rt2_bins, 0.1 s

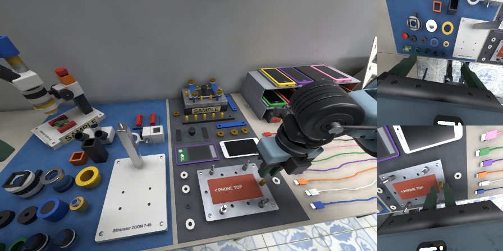R 391 -214 68, 1 0 -100, 11 -99 0, 18. L 334 300 264, 1 1 -100, 0 -100 -1, 110. Base. Camera 222 -2 415, 71 -2 -71, -3 -100 0

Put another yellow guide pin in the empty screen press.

0 143 131 131 128 128 128 212 128 128 128 128 128 128 0 128 128 128
